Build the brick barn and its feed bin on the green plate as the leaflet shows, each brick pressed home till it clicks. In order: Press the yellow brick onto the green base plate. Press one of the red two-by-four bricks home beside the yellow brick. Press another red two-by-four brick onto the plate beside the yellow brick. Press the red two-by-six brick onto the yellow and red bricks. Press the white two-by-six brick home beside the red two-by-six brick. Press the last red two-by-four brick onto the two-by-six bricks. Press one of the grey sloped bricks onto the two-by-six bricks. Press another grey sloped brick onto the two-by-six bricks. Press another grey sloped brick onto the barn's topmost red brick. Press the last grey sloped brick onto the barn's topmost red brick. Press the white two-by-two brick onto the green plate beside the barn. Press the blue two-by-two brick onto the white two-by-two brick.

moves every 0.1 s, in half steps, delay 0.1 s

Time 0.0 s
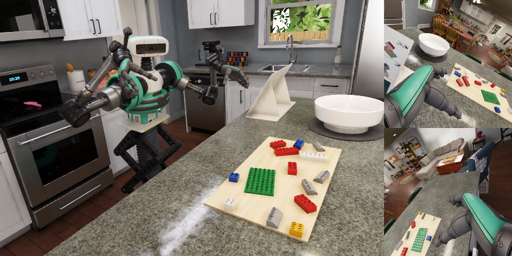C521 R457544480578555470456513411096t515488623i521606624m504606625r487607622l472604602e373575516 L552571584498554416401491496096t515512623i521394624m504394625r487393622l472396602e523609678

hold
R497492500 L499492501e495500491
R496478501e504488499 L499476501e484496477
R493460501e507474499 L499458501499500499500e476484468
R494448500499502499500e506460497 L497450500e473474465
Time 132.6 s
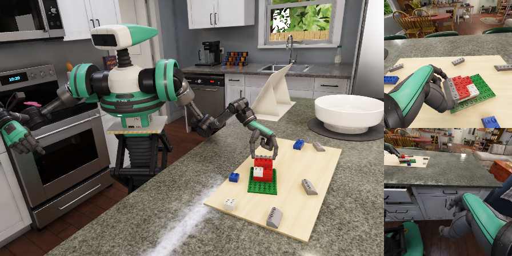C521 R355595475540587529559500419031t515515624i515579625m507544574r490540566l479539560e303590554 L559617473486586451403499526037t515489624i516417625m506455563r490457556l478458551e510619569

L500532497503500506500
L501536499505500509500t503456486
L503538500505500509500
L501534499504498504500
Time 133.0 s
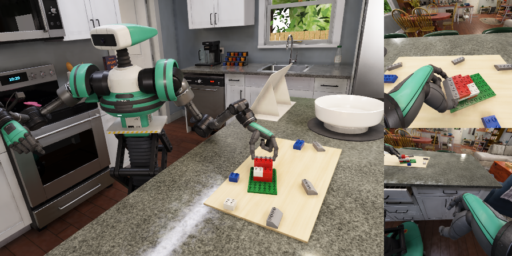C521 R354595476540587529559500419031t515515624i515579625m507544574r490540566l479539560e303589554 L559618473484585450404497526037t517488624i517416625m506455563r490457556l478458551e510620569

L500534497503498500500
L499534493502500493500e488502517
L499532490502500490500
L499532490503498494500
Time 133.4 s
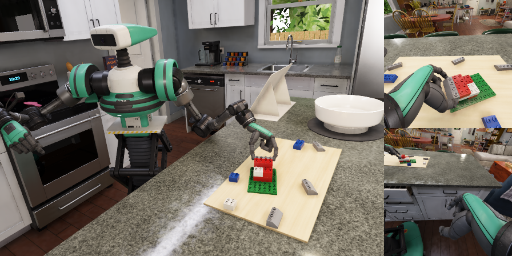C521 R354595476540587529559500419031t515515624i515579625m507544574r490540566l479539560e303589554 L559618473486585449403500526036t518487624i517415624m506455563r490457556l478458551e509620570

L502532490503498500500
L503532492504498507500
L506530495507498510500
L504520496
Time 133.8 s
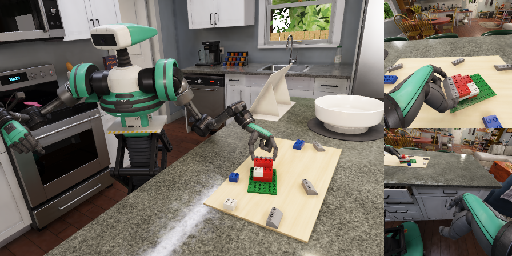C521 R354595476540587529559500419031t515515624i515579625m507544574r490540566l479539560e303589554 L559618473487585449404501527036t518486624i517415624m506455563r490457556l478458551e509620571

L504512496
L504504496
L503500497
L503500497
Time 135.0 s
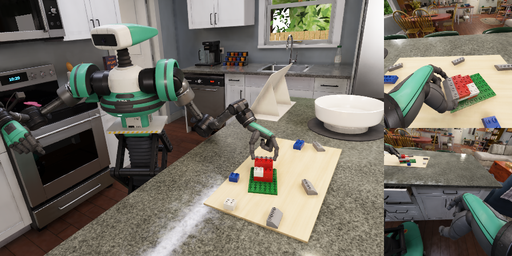C521 R355595475540587529559500419031t515515624i515579625m507544574r490540566l479539560e303589554 L559618473486586451403499526040t516489624i516413624m506455563r490457556l478458551e510619569

Lt500501500i500498500
Lt500510499i500493500m500501504r500501504l500501503
Lt499512500i499492501m500500506
Lt499508500i499496501m500500506r500502507l501502506
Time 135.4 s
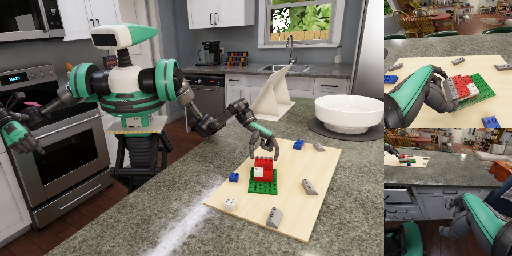C521 R355595475540587529559500419031t515515624i515579625m507544574r490540566l479539560e303589554 L559618473486586451403499526044t516492624i516410624m506456564r490458556l478459551e510619569

Lt499501501i499501501m500500506r500501504l501501504
Li500504500m500501505r500500502l500500503
L501500501r500500502l500500502e474518472
Lm500500502e446534441
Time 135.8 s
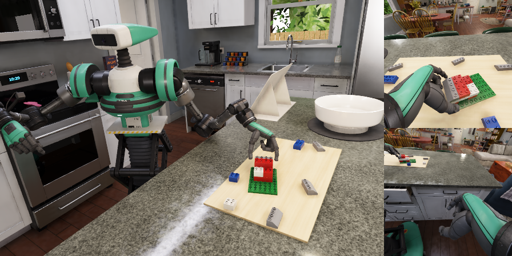C521 R355595475540587529559500419031t515515624i515579625m507544574r490540566l479539560e303589554 L559618473486586451403499526051t515499625i515408625m506457573r490459562l478460557e510619569

L500500500500500500500r500500502
Lr500500502l501500501
hold
hold
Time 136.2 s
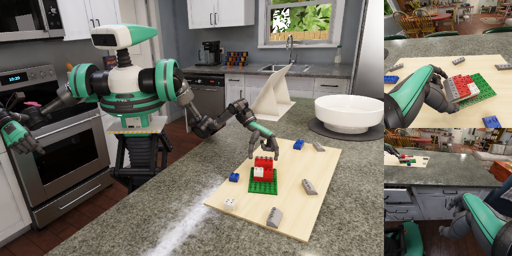C521 R355595475540587529559500419031t515515624i515579625m507544574r490540566l479539560e303589554 L559617473486586451403499526051t515498625i515409625m506456574r490459565l479460559e508620568

Ll500501501
L501500499i500499500
L501488499t500502500i500498500
L503468500
L514456506500492500500
L504502499500500500500
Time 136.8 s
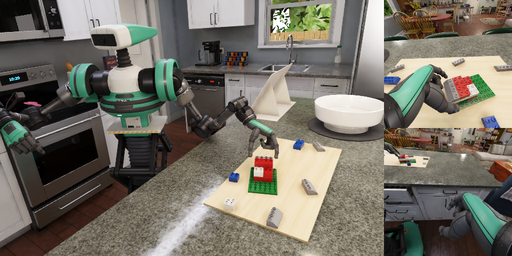C521 R354595475540587529559500419031t515515624i515579625m507544574r490540566l479539560e303589554 L559614473486586451403499526053t515500625i515407625m506456574r490459566l478461560e510620567

hold
hold
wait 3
L504502499e512492513
Le522484523
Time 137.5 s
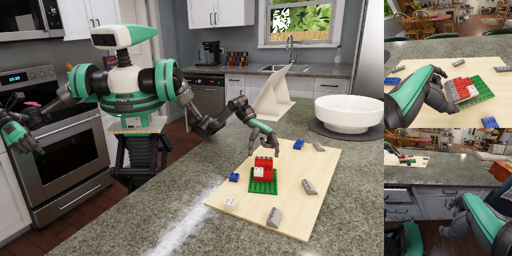C521 R354595475540587529559500419031t515515624i515579625m507544574r490540566l479539560e303589554 L560614473486586451403499526054t515501625i515407625m506456574r490459566l478461560e510620567

L503500500e524480526
Le518484519
hold
hold
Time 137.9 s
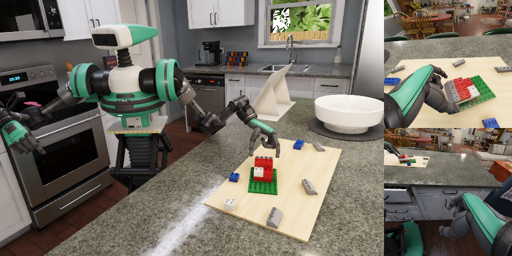C521 R355595475540587529559500419031t515515624i515579625m507544574r490540566l479539560e303589554 L560615473486586451403499526054t515501625i515407625m506456574r490459566l478461560e514616571

hold
hold
Le514488515
Le534468534
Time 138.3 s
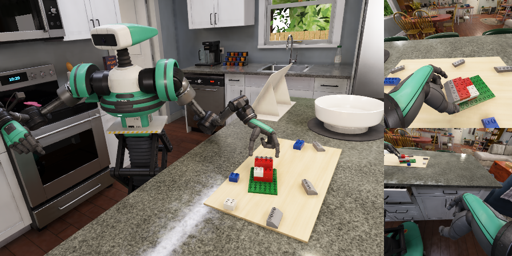C521 R355595475540587529559500419031t515515624i515579625m507544574r490540566l479539560e303589554 L560614473486586451403499526054t515501625i515407625m506456574r490459566l478461560e514616572

Le546452544
L500498500e548444543
Le547438539
L499500499e544436536
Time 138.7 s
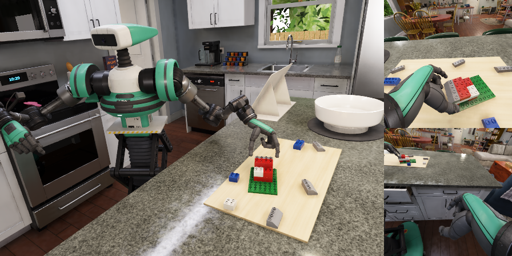C521 R355595475540587529559500419031t515515624i515579625m507544574r490540566l479539560e303589554 L560614473486586451403499526054t515501625i515407625m506456574r490459566l478461560e523607579

Le540434531
Le537432525
L500498500e533432521
Le531434515
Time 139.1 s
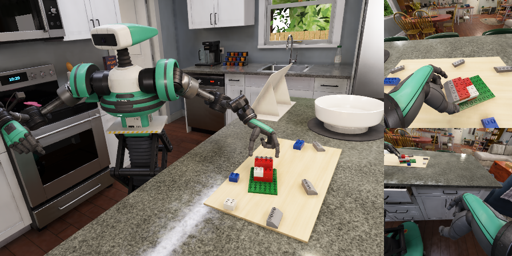C521 R355595475540587529559500419031t515515624i515579625m507544574r490540566l479539560e303589554 L560614473487586451403499526054t515501625i515407625m506456574r490459566l478461560e532593586

L499498499e521452511
Le508480503
hold
hold
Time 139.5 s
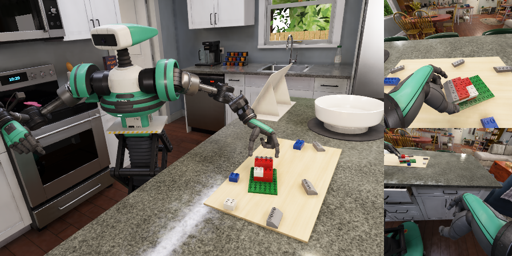C521 R355595475540587529559500419031t515515624i515579625m507544574r490540566l479539560e303589554 L560614473486586451403499526054t515501625i515407625m506456574r490459566l478461560e536583588

L503482503500498500500i500499500e496512498
L510464507500494500500e493522493
L522466515500484500500e489532488
L536482524500472500500e488534487
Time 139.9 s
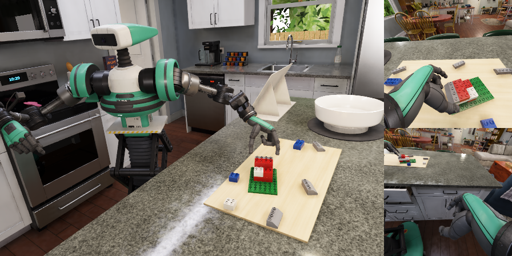C521 R355595475540587529559500419031t515515624i515579625m507544574r490540566l479539560e303589554 L561611474487586451403499524054t515501625i515406625m506456574r490459566l478461560e536585587

L546492529500464500500e492524488
L548496529501462501500e499510490
L548498529500462500500e503500492
L548498529500464500500
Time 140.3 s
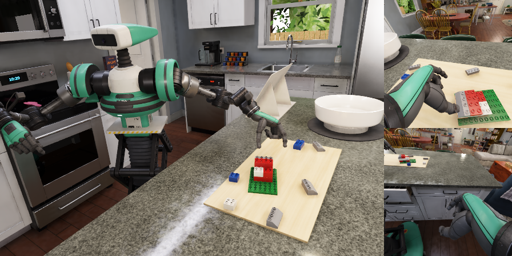C521 R355595475540587529559500419031t515515624i515579625m507544574r490540566l479539560e303589554 L570608479499586449400499500054t515501625i515406625m506456574r490459566l478461560e534590585

L548500529501464499500
L548500529501462499500
L548502529500462500500
L547504527500462500500
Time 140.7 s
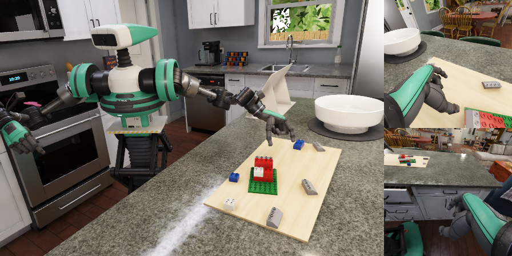C521 R355595475540587529559500419031t515515624i515579625m507544574r490540566l479539560e303589554 L581608485513586451404500473054t515501625i515406625m506456574r490459566l478461560e535590583

L547504527501464501500e512490481
L547506527501464501500e514488479
L548508529500462500500e512492478
L548508529501462499500e511494476
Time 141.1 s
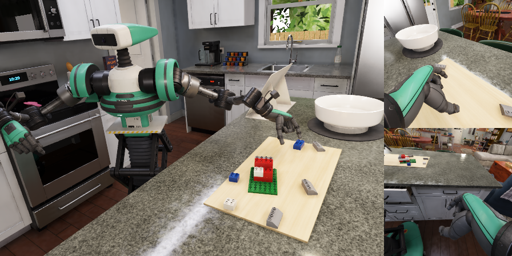C521 R355595475540587529559500419031t515515624i515579625m507544574r490540566l479539560e303589554 L591609491524586456413499451054t515501625i515406625m506456574r490459566l478461560e537589579

L549510526501462499500e511492474
L549510526500462500500e512488472
L548512529500464500500
L548512529500464500500
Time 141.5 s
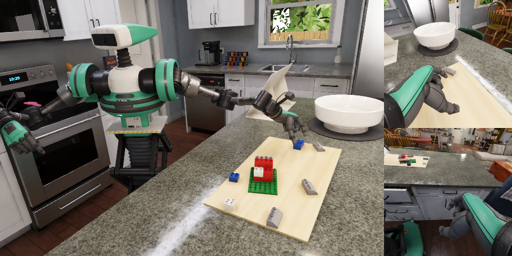C521 R355595475540587529559500419031t515515624i515579625m507544574r490540566l479539560e303589554 L603611498537586466433499426054t515501625i515406625m506456574r490459566l478461560e539588573

L549514526501462501500
L549516526501462501500
L549518526500462500500
L549518526500464500500
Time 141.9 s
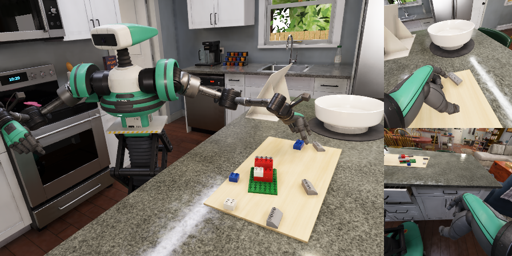C521 R355595475540587529559500419031t515515624i515579625m507544574r490540566l479539560e303589554 L614614504544587478455500411054t515501625i515406625m506456574r490459566l478461560e542585566

L547518524500466500500
L543518523500468500500
L536514521500472500500
L529510517500478500500e508470465
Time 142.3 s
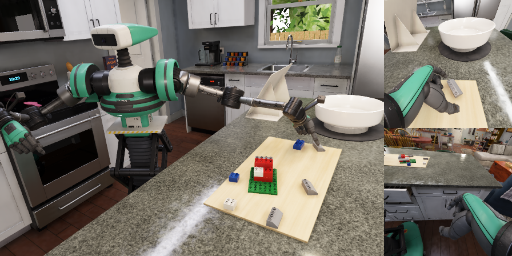C521 R355595475540587529559500419031t515515624i515579625m507544574r490540566l479539560e303589554 L624618510549587490480500402054t515501625i515406625m506456574r490459566l478461560e544581556

L521506511500484500500
L514504509500490500500
L507502505
hold
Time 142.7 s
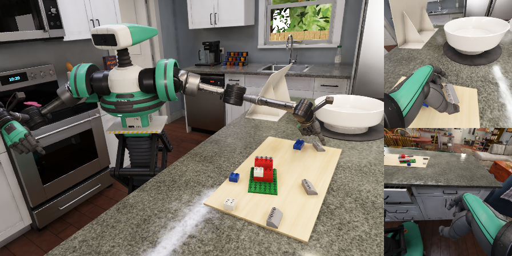C521 R355595475540587529559500419031t515515624i515579625m507544574r490540566l479539560e303589554 L629620513550587496493500400054t515501625i515406625m506456574r490459566l478461560e545576550

hold
hold
hold
L497512503
L493524504501500499500
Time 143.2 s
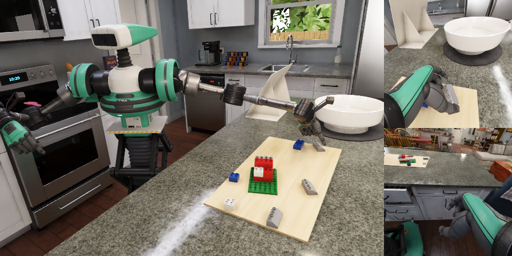C521 R355595475540587529559500419031t515515624i515579625m507544574r490540566l479539560e303589554 L629620513550587496493500400054t515501625i515406625m506456574r490459566l478461560e545576550

L496530504
L499530501
L500526500
L500518500
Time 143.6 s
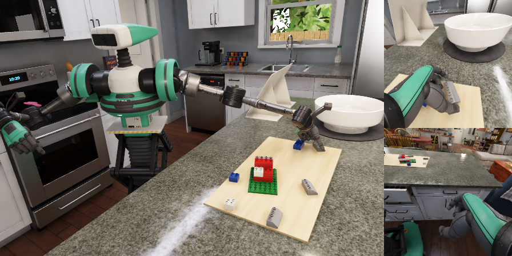C521 R355595475540587529559500419031t515515624i515579625m507544574r490540566l479539560e303589554 L628627514550586497493501400054t515501625i515406625m506456574r490459566l478461560e544578550

L500508500
L500502500
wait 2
Lt500496500i500506500
hold
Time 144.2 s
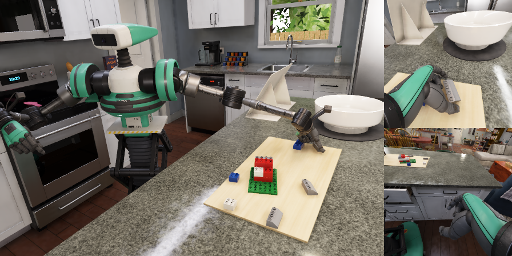C521 R355595475540587529559500419031t515515624i515579625m507544574r490540566l479539560e303589554 L628628514550586497493500400054t515501625i515406625m506456574r490459566l478461560e544579550

Li500506500
Lt500496500i500506500
Li500506500
Lt500496500i500506500
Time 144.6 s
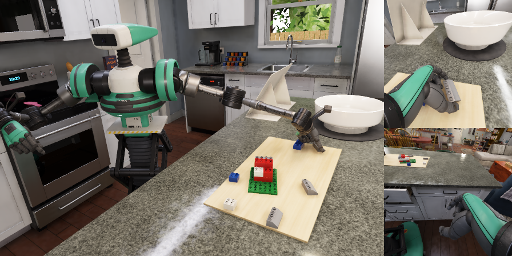C521 R355595475540587529559500419031t515515624i515579625m507544574r490540566l479539560e303589554 L628628514550586497493500400046t515496625i515413625m506456574r490459566l478461560e544579550

Lt500497500i500505500
Lt500501500i500501500
Lt501484499i501516498m500500499r500500499l501499499
Lt502466495i503532493m500500497r500500497l501500497
Lt504453489i505543486
Lm500500497r500500497l501500497
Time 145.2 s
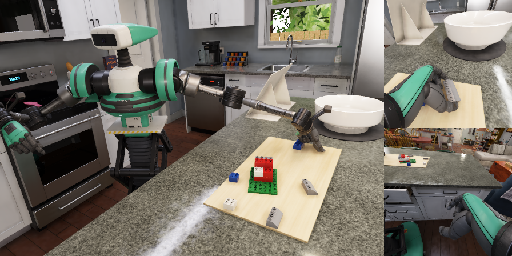C521 R355595475540587529559500419031t515515624i515579625m507544574r490540566l479539560e303589554 L628628514550586497493500400039t515492625i515420625m506456573r490459565l479461559e544579550

Lt504453487i506545484m500500497r500500497l501499497
Li504545484m500500497
L500488500m500500497r500500497l500500498
L499468499m500500497l500500498
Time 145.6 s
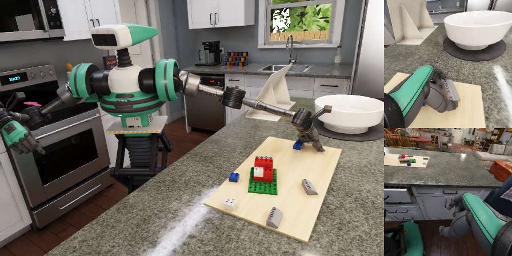C521 R355595475540587529559500419031t515515624i515579625m507544574r490540566l479539560e303589554 L628628514550586497493500400038t515491625i514419625m506456569r490459561l479460555e544579550

L489450491500506500500i505547483m500500497r500499497l500500498
L474442481501518501500
L459450470501528501500m500500497r500499498l500499498
L449464463500534500500
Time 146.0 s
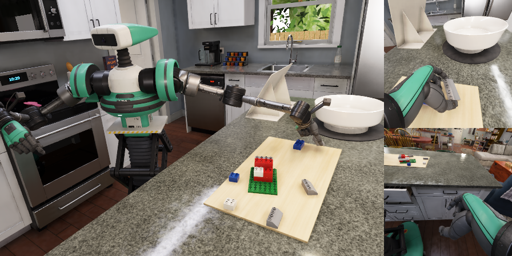C521 R355595475540587529559500419031t515515624i515579625m507544574r490540566l479539560e303589554 L626619511549587494487501401037t515490625i516418625m506456565r490459558l479460553e544578554

L445474461500538500500e494518544
L445478458500540500500m500499499r500499499l500499499e493514539
L445482458500540500500e492516532
L445484458500540500500e493512525
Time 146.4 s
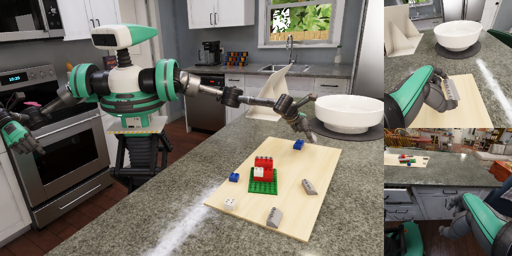C521 R355595475540587529559500419031t515515624i515579625m507544574r490540566l479539560e303589554 L614613503546587481461501408037t515490625i516418625m506456563r490458557l478459551e543582562

L445486458500538500500e493510525
L445484455500538500500
L446486457500540500500
L446488457500540500500
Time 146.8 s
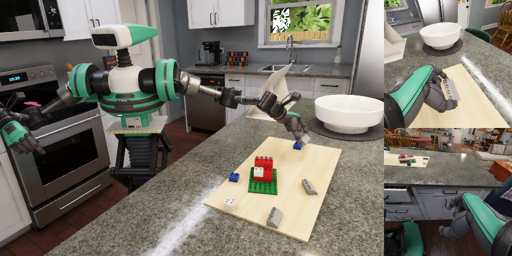C521 R355595475540587529559500419031t515515624i515579625m507544574r490540566l479539560e303589554 L602610493539587469436501423038t515490625i516418625m506455562r490458556l478459551e542585568

L446490457500538500500
L446490457500540500500e498500513
L446492457499540501500e498498513
L446494457499540501500
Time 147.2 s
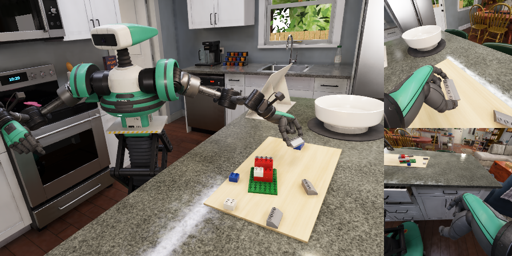C521 R355595475540587529559500419031t515515624i515579625m507544574r490540566l479539560e303589554 L590607483528587459416501445038t515490625i516418625m506455562r490458556l478459551e541586570

L446494457500540500500
L446496457500540500500
L445498455500538500500
L447498454500538500500e503496500
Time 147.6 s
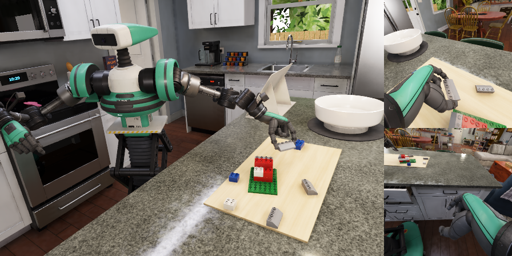C521 R355595475540587529559500419031t515515624i515579625m507544574r490540566l479539560e303589554 L580606475516587453405501468038t515490625i516418625m506455562r490458556l478459551e540586572

L448500456499540501500e504492499
L448502456499540501500
L449502457500538500500t505456488r499499500
L451502459500536500500
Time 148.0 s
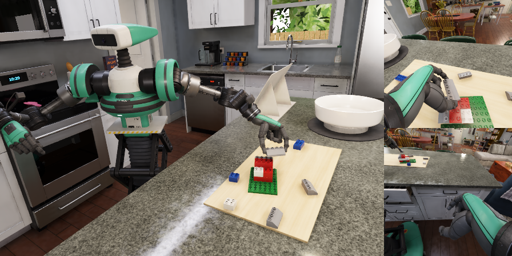C521 R355595475540587529559500419031t515515624i515579625m507544574r490540566l479539560e303589554 L566607464500587451400500500038t515490625i516418625m506455562r490458556l478459551e541585571

L456510464500532500500
L467526473499524501500
L482534484499514501500
L493532493e500498503
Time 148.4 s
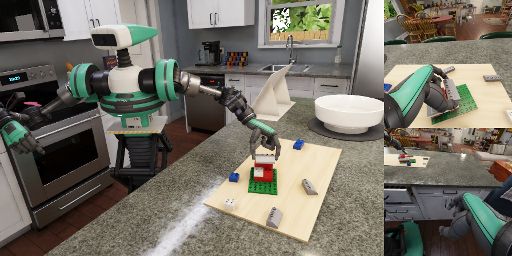C521 R355595475540587529559500419031t515515624i515579625m507544574r490540566l479539560e303589554 L556610456489587452403500523038t516490625i516418625m506455562r490457556l478459551e542584569

L499520499500502500500
hold
L500502503
hold
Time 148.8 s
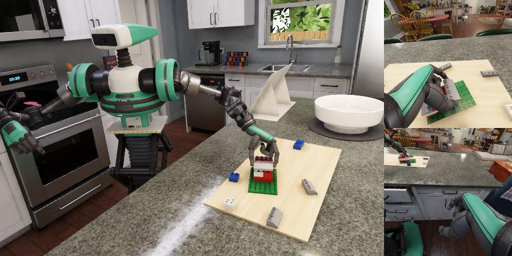C521 R355595475540587529559500419031t515515624i515579625m507544574r490540566l479539560e303589554 L555614455487587452403500526038t516490625i516418625m506455562r490457556l478459551e542584570

hold
hold
L504504507
L506508516501502501500
L505508514
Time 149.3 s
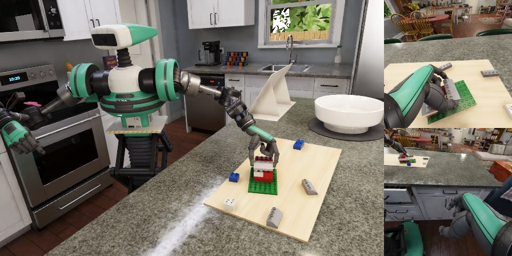C521 R355595475540587529559500419031t515515624i515579625m507544574r490540566l479539560e303589554 L555614456487587452403500526038t516490625i516418625m506455562r490457556l478459551e541584570

L504508510500502503500
L501508504
L501506501
L500506500
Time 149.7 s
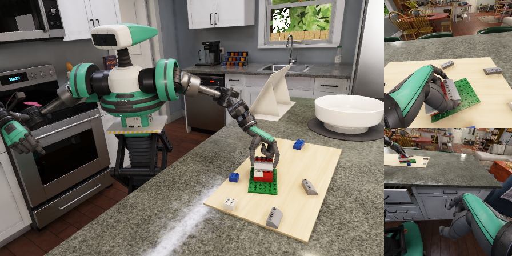C521 R355595475540587529559500419031t515515624i515579625m507544574r490540566l479539560e303589554 L556617458485587453404498527038t516490625i516418625m506455562r490457556l478459551e540586573

hold
hold
L500504500
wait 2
L500512500
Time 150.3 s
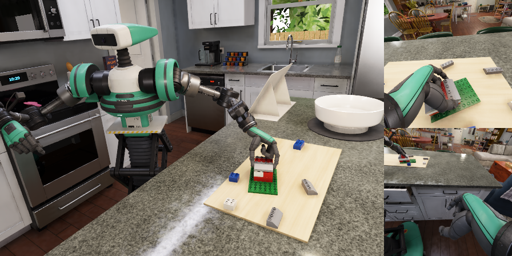C521 R355595475540587529559500419031t515515624i515579625m507544574r490540566l479539560e303589554 L556617458485587453404498527038t517490625i516418625m506455562r490457556l478459551e540586573

L500520497t502456487
L500526497503500503500
L502534496504500504500
L504538499505500506500t502456487i505547484
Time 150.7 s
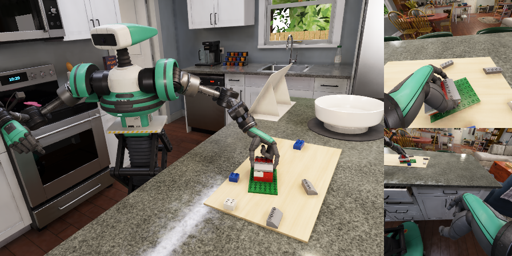C521 R354595476540587529559500419031t515515624i515579625m507544574r490540566l479539560e303589554 L556618458485587452404498528037t517489624i516418625m506455562r490457556l478459551e540586573

L503540500505500509500
L503538500504500504500
L501538499504500499500
L500538494503500494500e501498501
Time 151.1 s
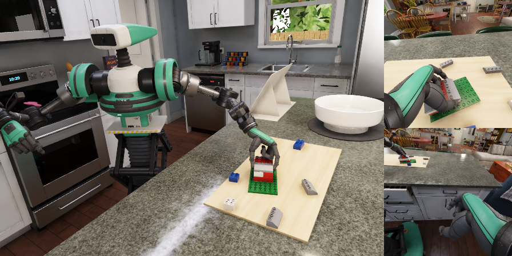C521 R354595476540587529559500419031t515515624i515579625m507544574r490540566l479539560e303589554 L556618458484586452404498528037t518489624i515418624m506455562r490457556l478458550e540587573

L500538492500498492500e501498499
L500536492
hold
L504536496507498507500
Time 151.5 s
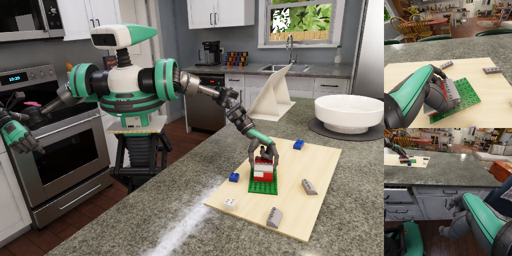C521 R354595476540587529559500419031t515515624i515579625m507544574r490540566l479539560e303589554 L556619458489586451404503528037t518488624i514417624m506455562r490457556l478458550e540586573

L506534497508498512500
L506526497505498509500
L504516499
L504508499503498503500
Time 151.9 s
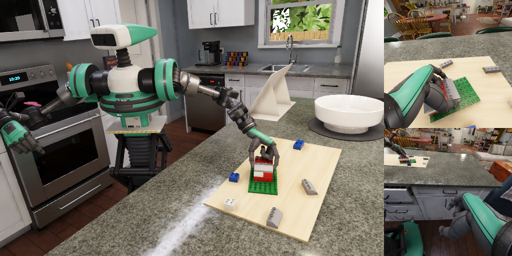C521 R354595476540587529559500419031t515515624i515579625m507544574r490540566l479539560e303589554 L556618458485587453404499529037t517488624i514417624m506455562r490457556l478459550e540586573

L504502499
L503502500
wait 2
L503502500t501477497i503525497
L504500502t500501500i500501500
